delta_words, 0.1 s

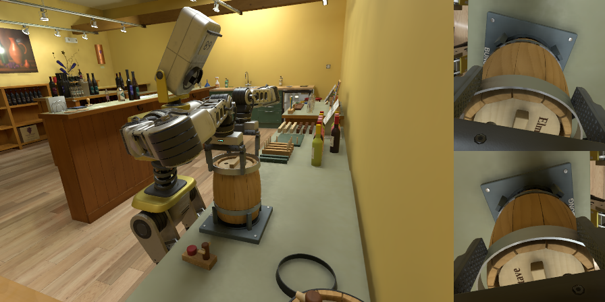R -17 306 760, 3 100 8, -93 0 37, 101. L 44 306 914, -3 100 -8, 93 0 -37, 100. Base. Camera 554, -2 31 95, 100 5 0

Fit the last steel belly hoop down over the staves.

R right 1 down 27 away 3 tipaway 1 tipright 1 close 1 L left 1 down 27 near 3 tipnear 1 close 1
